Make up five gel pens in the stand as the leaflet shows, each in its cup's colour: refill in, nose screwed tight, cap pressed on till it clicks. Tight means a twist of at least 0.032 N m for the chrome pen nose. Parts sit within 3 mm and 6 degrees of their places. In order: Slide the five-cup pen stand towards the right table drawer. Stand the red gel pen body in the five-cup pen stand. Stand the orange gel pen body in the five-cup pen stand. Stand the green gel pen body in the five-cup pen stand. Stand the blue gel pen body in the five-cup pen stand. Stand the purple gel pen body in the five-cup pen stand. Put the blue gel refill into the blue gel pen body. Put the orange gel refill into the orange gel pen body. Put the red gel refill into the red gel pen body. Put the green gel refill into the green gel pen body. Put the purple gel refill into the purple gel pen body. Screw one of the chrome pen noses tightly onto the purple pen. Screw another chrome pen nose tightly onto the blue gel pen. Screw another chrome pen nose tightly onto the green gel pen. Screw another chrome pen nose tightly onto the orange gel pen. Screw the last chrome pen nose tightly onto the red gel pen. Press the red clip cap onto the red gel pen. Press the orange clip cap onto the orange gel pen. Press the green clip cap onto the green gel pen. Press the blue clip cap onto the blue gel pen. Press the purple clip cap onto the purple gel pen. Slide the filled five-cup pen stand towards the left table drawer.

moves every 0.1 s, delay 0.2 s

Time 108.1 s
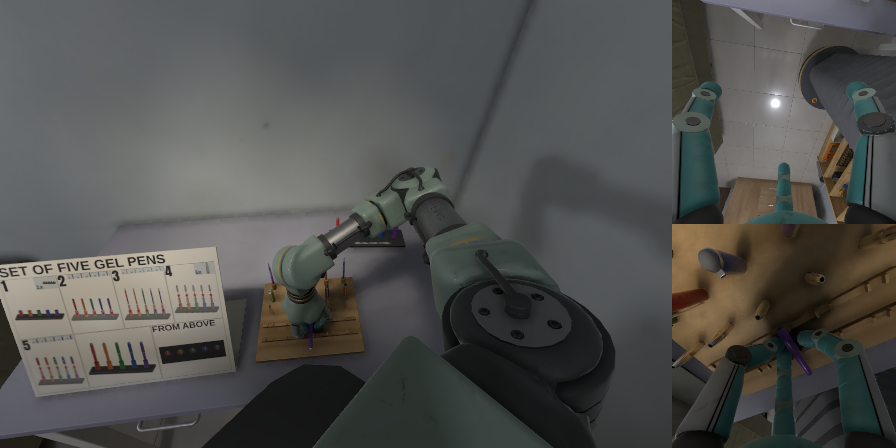C542 R482660332500600500557500418013t500492647i523513647m493504646e543578359 L393575243500600500572500570142t500582647i571459647m429459647e370536180 E455542

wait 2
Ri490494501
hold
Rt500500501i489494500
Ri490494498
Rt500501501i485492495
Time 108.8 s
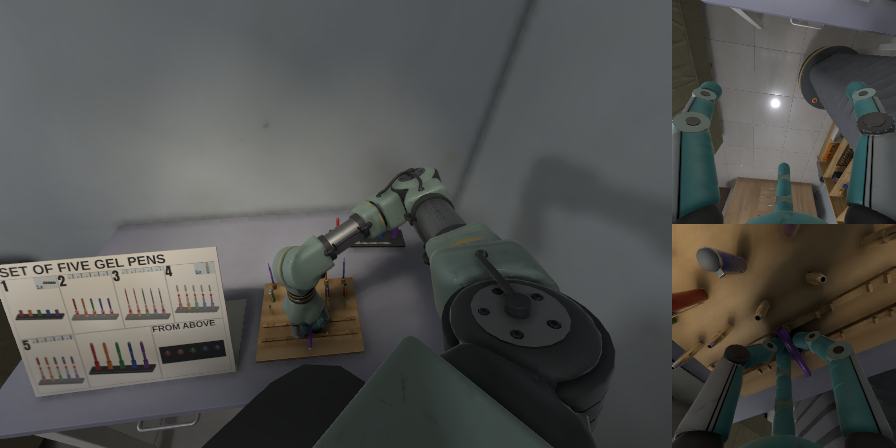C542 R482660331500600500557500418008t500492646i517510649m493504646e543578359 L393575243500600500572500570142t500582647i571459647m429459647e370536180 E455542

Ri485492494m501500500
Rt500502499i486492494
hold
Rt500503497m502501499
Rt500503497m503501499
Rt500503497m504501499
